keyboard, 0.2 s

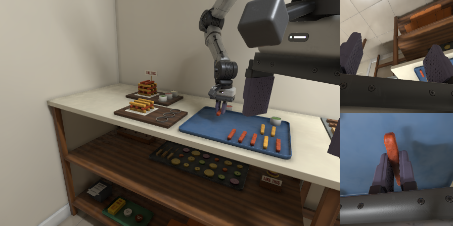R 233 282 818, 0 100 0, -88 0 47, 13. L 143 80 208, 0 100 0, -44 0 90, 94. Base. Camera 346, 1 35 94, 100 -4 0

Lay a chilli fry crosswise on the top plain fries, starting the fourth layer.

R> a44 r5 w14 x3
